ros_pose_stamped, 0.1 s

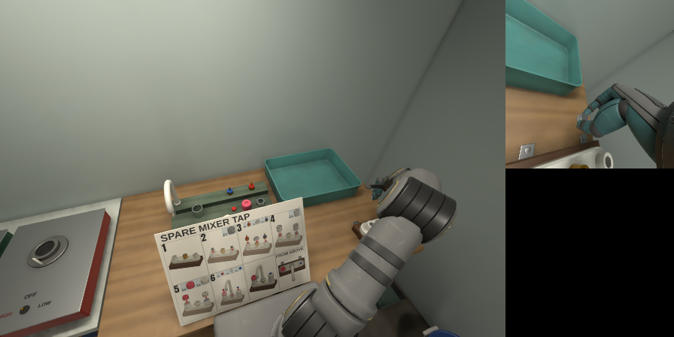R 381 -473 128, 0 0 -100, 76 -65 0, 5, tips 13 26 104, 14 50 105, 6 38 52. Base. Camera 19 133 759, 70 -22 -68, -30 -95 0
pose: {position: {x: 0.3812, y: -0.4731, z: 0.1275}, orientation: {x: -0.909, y: -0.416, z: -0.003, w: 0.001}}
gripper: {position: 0.0053}
thumb: {thumb_x: 0.0132, thumb_y: 0.0257, thumb_z: 0.1041}
index: {index_x: 0.0135, index_y: 0.0497, index_z: 0.1051}
middle: {middle_x: 0.0058, middle_y: 0.0375, middle_z: 0.0525}
base: {forward: 0.0000, left: 0.0000, turn_left: 0.000}

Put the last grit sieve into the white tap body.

pose: {position: {x: 0.3345, y: -0.5246, z: 0.1193}, orientation: {x: -0.938, y: -0.346, z: -0.003, w: 0.001}}
gripper: {position: 0.0000}
thumb: {thumb_x: 0.0148, thumb_y: 0.0375, thumb_z: 0.1008}
index: {index_x: 0.0152, index_y: 0.0396, index_z: 0.1019}
middle: {middle_x: 0.0058, middle_y: 0.0376, middle_z: 0.0523}
